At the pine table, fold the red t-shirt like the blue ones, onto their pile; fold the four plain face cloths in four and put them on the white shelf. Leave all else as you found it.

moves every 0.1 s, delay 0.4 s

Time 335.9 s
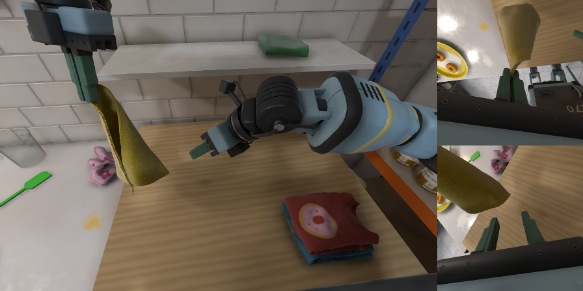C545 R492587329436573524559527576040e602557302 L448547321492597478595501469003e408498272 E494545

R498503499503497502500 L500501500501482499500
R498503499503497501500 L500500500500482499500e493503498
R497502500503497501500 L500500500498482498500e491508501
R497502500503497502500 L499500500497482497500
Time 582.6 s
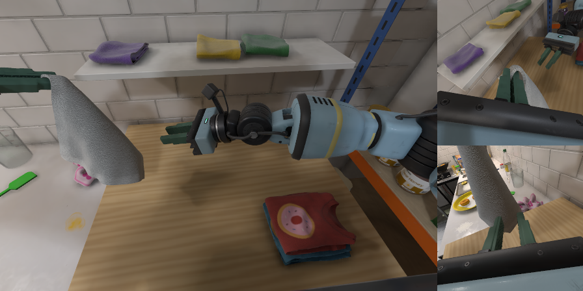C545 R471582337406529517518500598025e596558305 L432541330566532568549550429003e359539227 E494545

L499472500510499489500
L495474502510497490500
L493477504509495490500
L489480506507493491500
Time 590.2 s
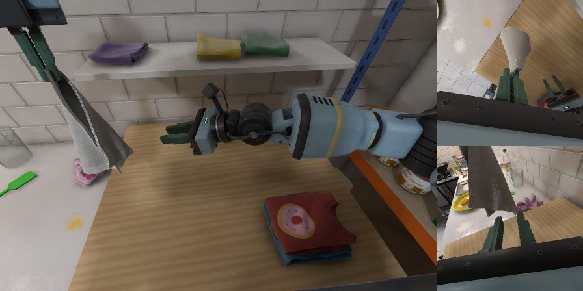C545 R471581337406529517518500598025e596558305 L431541329496600496583505555003e395503267 E494545

L501500501499486497500
L501500501499486496500
L501500501498486496500
L501500500498487497500
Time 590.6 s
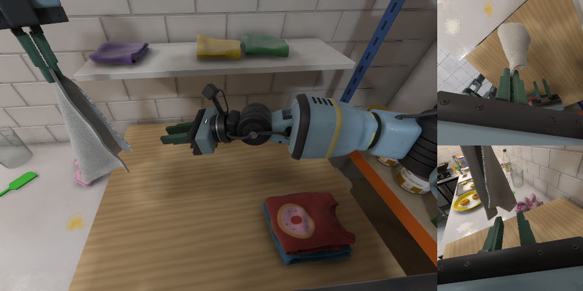C545 R471582338406529517518500598025e596558305 L432542330503600493568503573003e395503267 E494545

L501501500499487498500e499498497
L501500501499487497500
L501500501499488497500
L501500501499489497500
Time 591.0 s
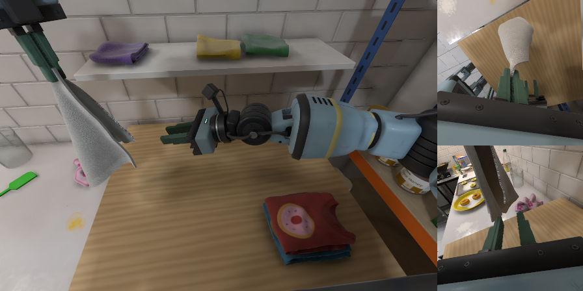C545 R471582338406529517518500598025e596558305 L432542330510599492552502585003e394504267 E494545

L500501500499489497500
L500501500499488497500
L501501501499488498500
L501500501499490498500
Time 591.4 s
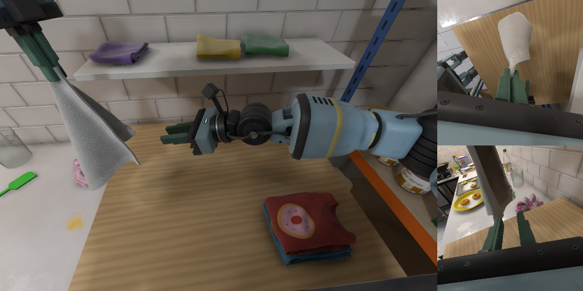C545 R471581337406529517518500598025e596558305 L433542330515599492535502593003e393504266 E494545

L501500500499493499500
L500500500
hold
hold
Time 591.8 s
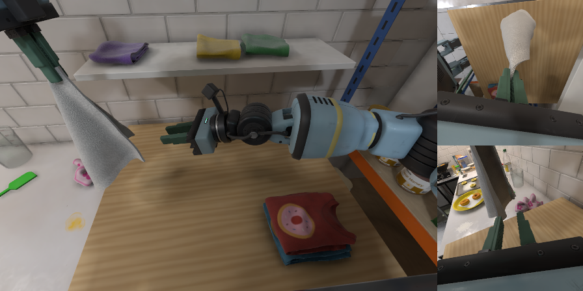C545 R471581337406529517518500598025e596558305 L433542331520598493519503598003e392504265 E494545

hold
hold
hold
hold
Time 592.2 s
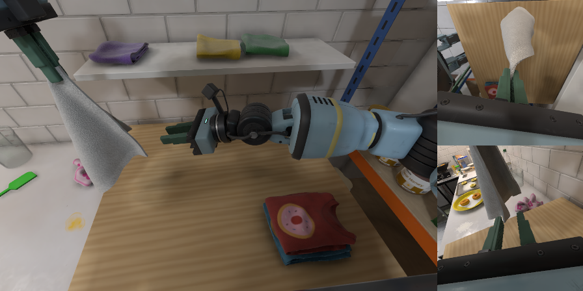C545 R471582337406529517518500598025e596558305 L433542331521598494515503599003e391504265 E494545

hold
hold
hold
hold
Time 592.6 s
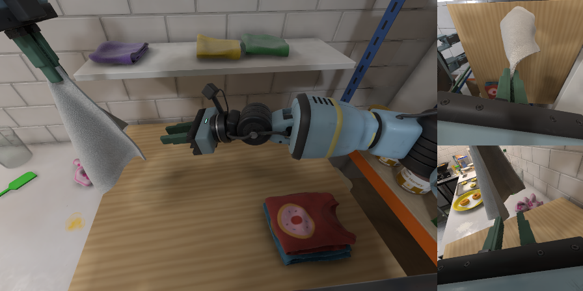C545 R471582337406529517518500598025e596558305 L433542331521598494515503599003e391504265 E494545

hold
hold
hold
hold
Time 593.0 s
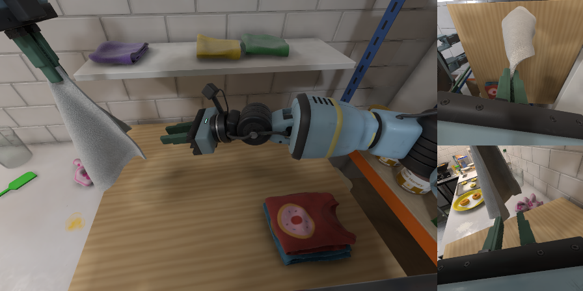C545 R471582337406529517518500598025e596558305 L433542331521598494515503599003e391504265 E494545

hold
hold
hold
hold
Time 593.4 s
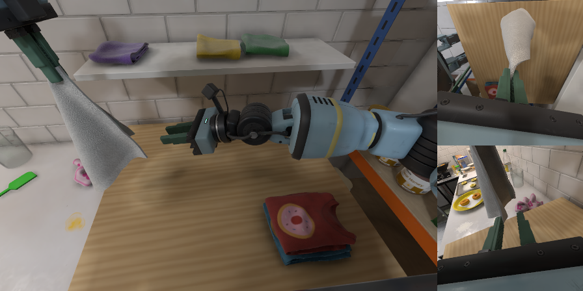C545 R471582337406529517518500598025e596558305 L433542331521598494515503599003e391504265 E494545

hold
hold
hold
hold
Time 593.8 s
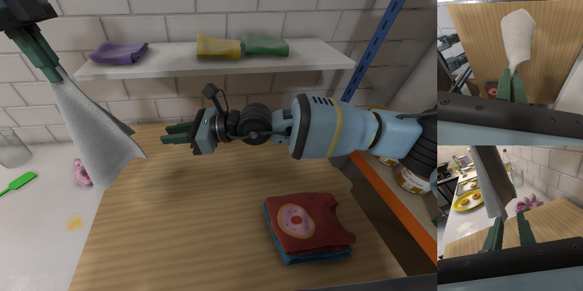C545 R471582337406529517518500598025e596558305 L433542331521598494515503599003e391504265 E494545

hold
hold
hold
hold
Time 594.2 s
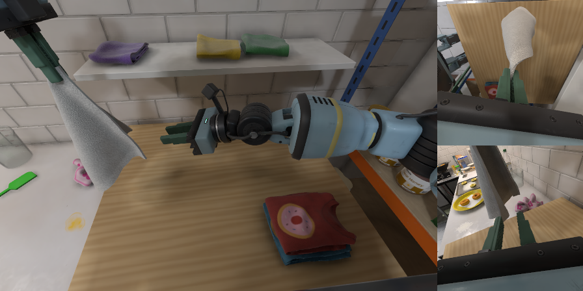C545 R471582337406529517518500598025e596558305 L433542331521598494515503599003e391504265 E494545

hold
hold
hold
hold
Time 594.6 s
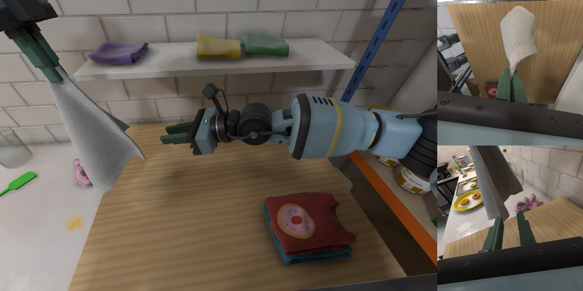C545 R471582337406529517518500598025e596558305 L433542331521598494515503599003e391504265 E494545

hold
hold
hold
hold
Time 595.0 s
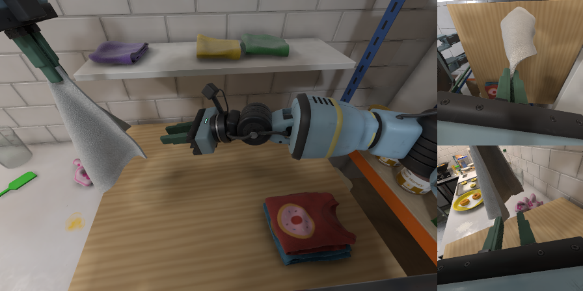C545 R471582337406529517518500598025e596558305 L433542331521598494515503599003e391504265 E494545

hold
hold
hold
hold
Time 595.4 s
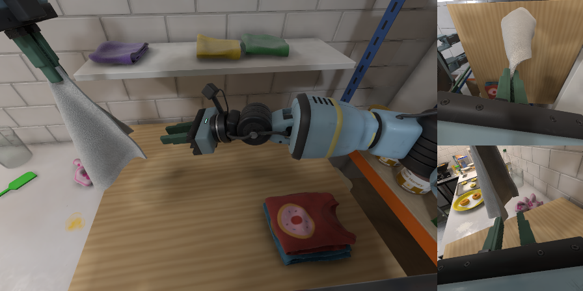C545 R471582337406529517518500598025e596558305 L433542331521598494515503599003e391504265 E494545

hold
hold
hold
hold
hold
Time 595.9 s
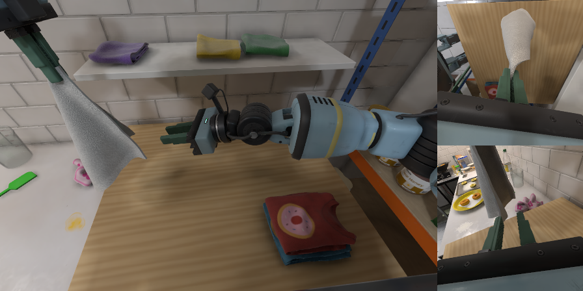C545 R471582337406529517518500598025e596558305 L433542331521598494515503599003e391504265 E494545

hold
hold
hold
hold
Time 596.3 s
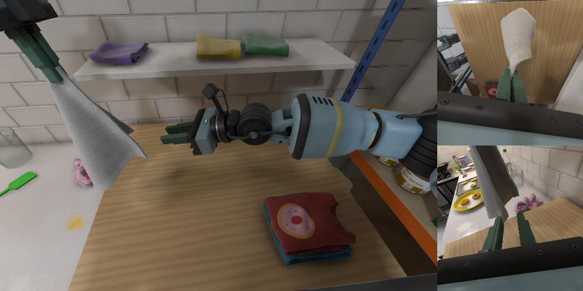C545 R471582337406529517518500598025e596558305 L433542331521598494515503599003e391504265 E494545

hold
hold
R497499500500500499500 L499500499500503500500e501498499
R494499499 L498500498500505500500e500498498
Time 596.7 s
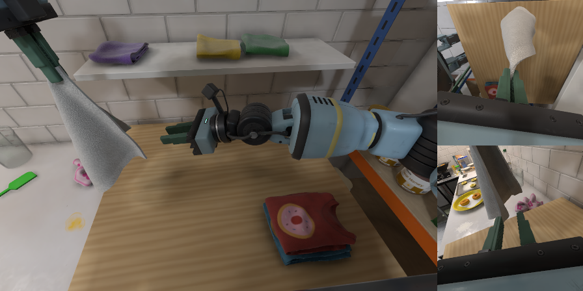C545 R471582337406529517518500598025e596558305 L433542331521598494515503599003e391504265 E494545

R492499499500499498500 L498500497500506500500
R492499499 L498500497500507500500
R492499500499499498500 L497500497500508500500
R491498500499499497500 L497500497500508500500
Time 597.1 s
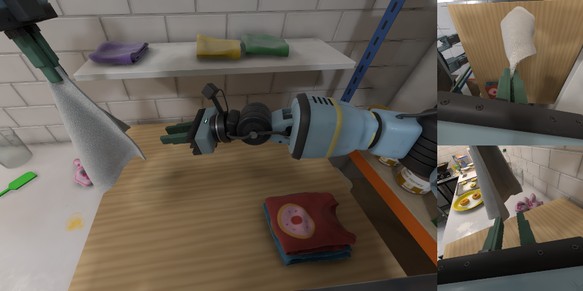C545 R470581337406530517518500598025e595557305 L433542330521598493517503598003e392504265 E494545

R490498499500498497500 L497500497499509500500
R489498499500498498500 L497500497499510500500
R489498500500499498500 L497500497500510500500
R489498499500499497500 L496499496500510500500
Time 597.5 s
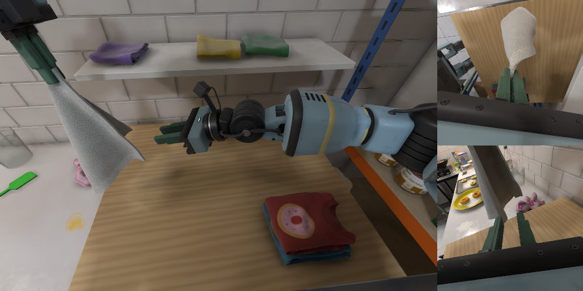C545 R467581337407532516516500599025e592556306 L432542329520598491527503596003e391505265 E494545

R489499499500499497500 L496500496500510500500
R490499499499499497500 L497500497500510500500
R491499499499498497500 L497500497500509500500
R491498500 L497500497500509500500
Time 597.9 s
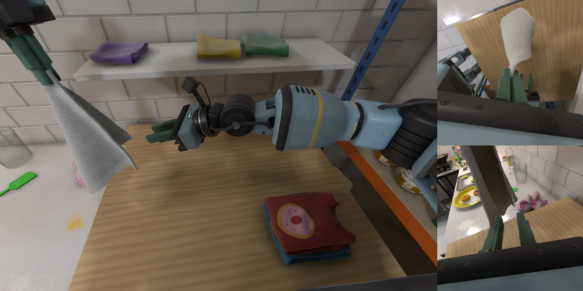C545 R462580337408536513514500599025e587555308 L430542328519598488541503591003e391506265 E494545

R491499499500499498500 L497500497500508500500
R492498500500499498500 L498500497500507500500e501497499
R492498499500499498500 L498500497500507500500
R494499500 L498500498500506500500
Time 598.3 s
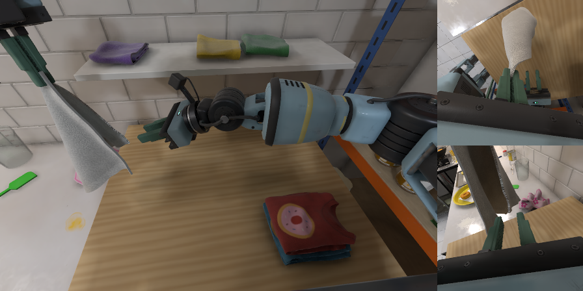C545 R458580337409540511512500599025e582553309 L429542327517598486552503585003e390507265 E494545

R496499500500500499500 L499500499499504500500
hold
hold
hold
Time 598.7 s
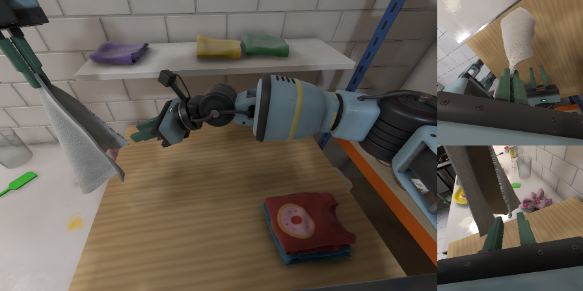C545 R454579336410543509510500599025e578552310 L428542325515598484562503578003e390506265 E494545

hold
hold
hold
hold
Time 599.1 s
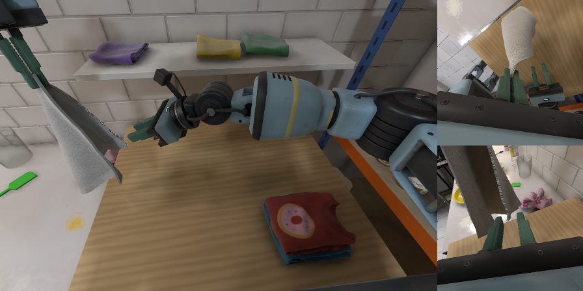C545 R453579336410544509510500599025e576552310 L427542325515597483565503576003e390506265 E494545

hold
hold
hold
hold
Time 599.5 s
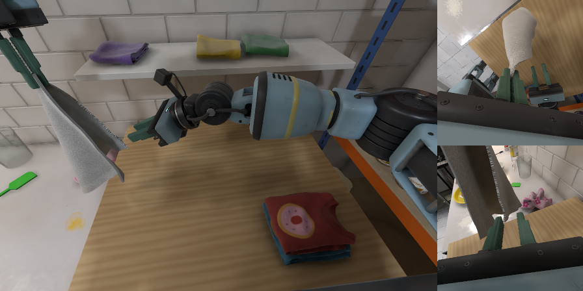C545 R453579336410544509510500599025e576552310 L427542325515597483565503576003e390506265 E494545

hold
hold
hold
hold
hold
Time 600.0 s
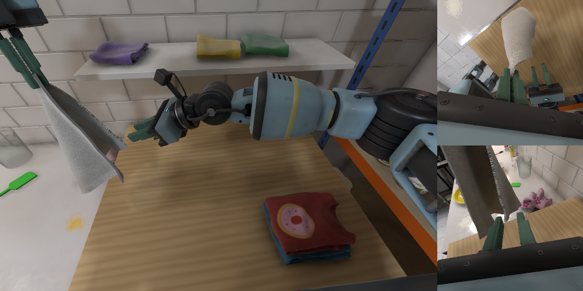C545 R453579336410544509510500599025e576552310 L427542325515597483565503576003e390506265 E494545

hold
hold
hold
hold
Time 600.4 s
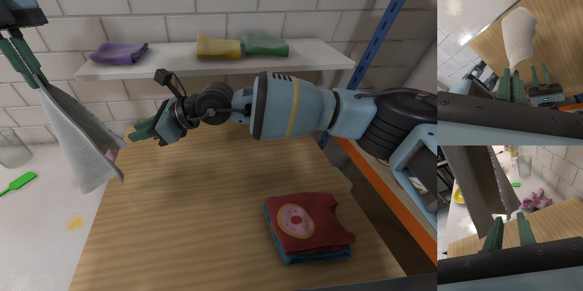C545 R453579336410544509510500599025e576552310 L427542325515597483565503576003e390506265 E494545

R495503500
R489506501
R485508501 L499500500
R484508501
R484509501
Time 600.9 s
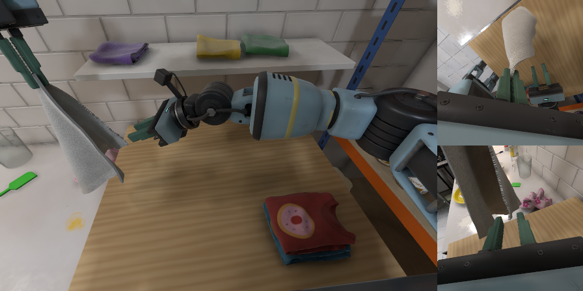C545 R453579336410544509510500599025e576552310 L427542325515597483565503576003e390506265 E494545

R483509501
R485508501
R488506501
R493504501
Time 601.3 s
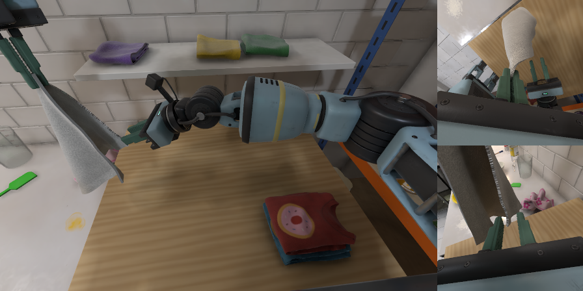C545 R447582337411544509510500599025e571554310 L427542325515597483565503576003e390506265 E494545

hold
hold
R501500500500500500491
hold
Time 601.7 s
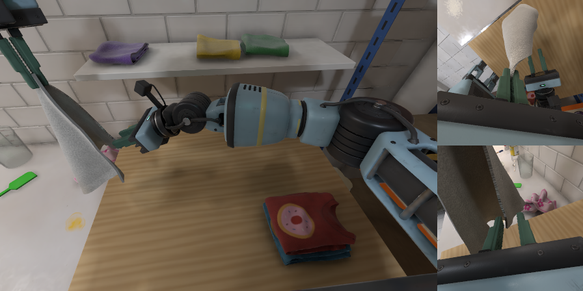C545 R441585337410544509510500599025e564556310 L427542325515597483565503576003e390506265 E494545

hold
hold
R500500500500500500494
hold
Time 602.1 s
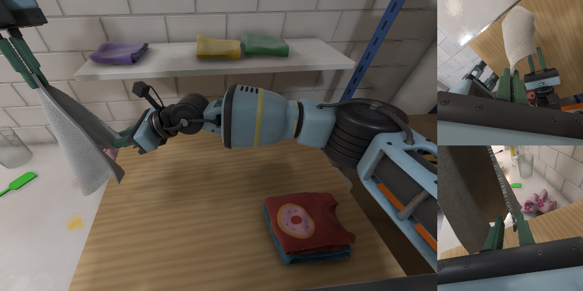C545 R440586337410544509510500599016e563557310 L427542325515597483565503576003e390506265 E494545

R500500500500500500497
hold
hold
hold
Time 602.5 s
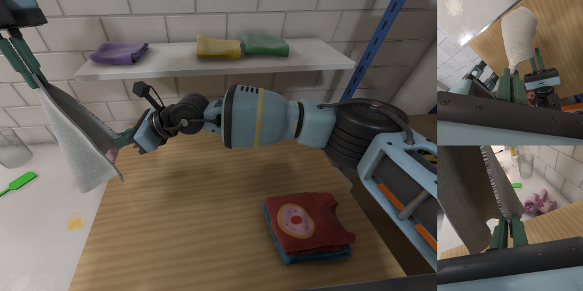C545 R440586337410544509510500599009e563557310 L427542325515597483565503576003e390506265 E494545

hold
hold
hold
hold
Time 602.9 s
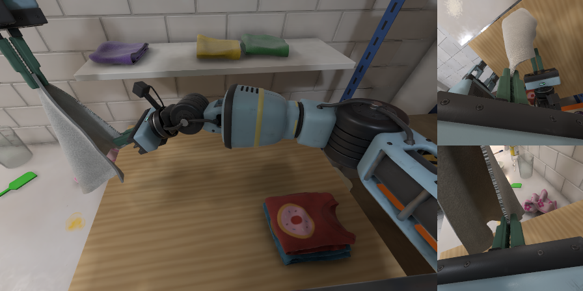C545 R440586337410544509510500599004e563557310 L427542325515597483565503576003e390506265 E494545

hold
hold
hold
hold
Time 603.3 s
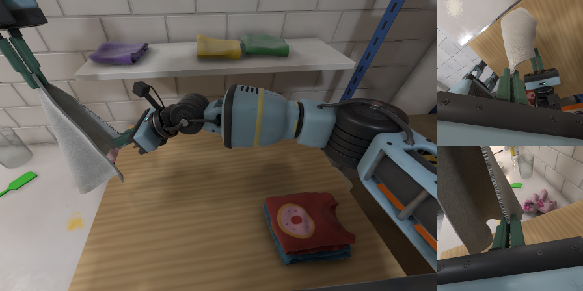C545 R440586337410544509510500599004e563557310 L427542325515597483565503576003e390506265 E494545

hold
hold
hold
hold
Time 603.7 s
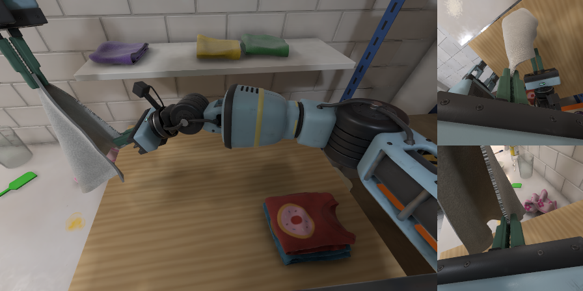C545 R440586337410544509510500599004e563557310 L427542325515597483565503576003e390506265 E494545

hold
hold
hold
hold
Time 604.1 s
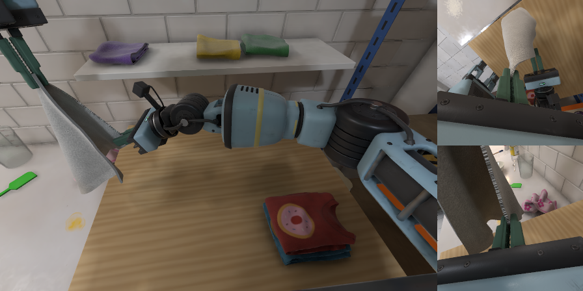C545 R440586337410544509510500599004e563557310 L427542325515597483565503576003e390506265 E494545

hold
hold
hold
hold
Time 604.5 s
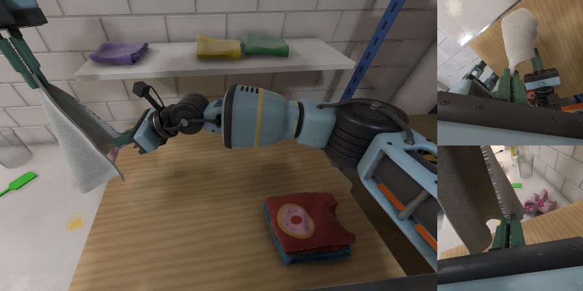C545 R440586337410544509510500599004e563557310 L427542325515597483565503576003e390506265 E494545

hold
hold
hold
hold
